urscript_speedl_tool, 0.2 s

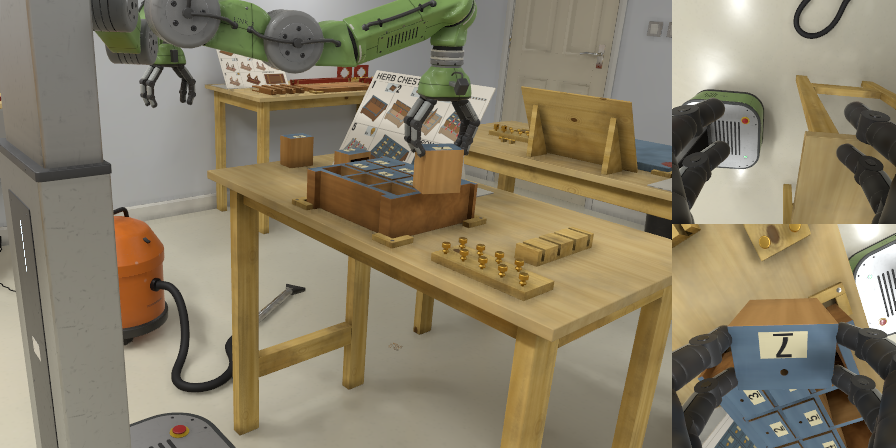R 205 245 1191, 1 100 1, -97 1 -23, 69, tips 18 -43 146, 18 42 147, -18 42 146, -18 -43 146. L -440 258 1734, 0 100 0, 75 0 67, 87, tips 18 51 146, 18 -51 147, -18 -51 147, -18 51 146. Base. Camera 435, 1 32 95, 100 -4 0

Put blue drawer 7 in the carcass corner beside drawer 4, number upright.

speedl(in_tool([-0.179, 0.108, -0.051, 0.08, -0.07, 0.91]), a=5) # right
rq_move(145) # right
set_thumb([0.000, 0.000, 0.000]) # right
set_index([0.000, 0.000, 0.000]) # right
set_middle([0.000, 0.000, 0.000]) # right
set_ring([0.000, 0.000, 0.000]) # right
speedl(in_tool([0.000, 0.000, 0.000, 0.00, 0.00, 0.00]), a=5) # left
rq_move(79) # left
set_thumb([0.000, 0.000, 0.000]) # left
set_index([0.000, 0.000, 0.000]) # left
set_middle([0.000, 0.000, 0.000]) # left
set_ring([0.000, 0.000, 0.000]) # left
set_base([0.000, 0.000, 0.00])
